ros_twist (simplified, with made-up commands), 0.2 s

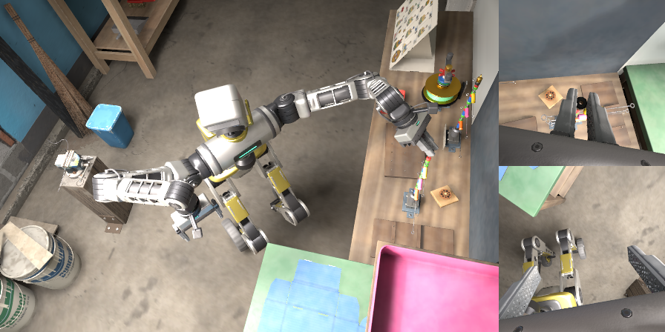R 298 -272 353, 0 0 -100, 0 -100 0, 110. L 534 405 367, 66 25 -71, 36 -93 0, 13. Base. Camera 863 -241 1388, -52 16 -84, 55 82 -19

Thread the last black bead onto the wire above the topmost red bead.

right_twist: {linear: {x: 0.000, y: 0.000, z: 0.000}, angular: {x: 0.00, y: 0.00, z: 0.00}}
right_gripper: {position: 0.110}
left_twist: {linear: {x: 0.001, y: -0.001, z: -0.037}, angular: {x: 0.00, y: 0.00, z: 0.00}}
left_gripper: {position: 0.010}
cmd_vel: {linear: {x: 0.000, y: 0.000}, angular: {z: 0.00}}
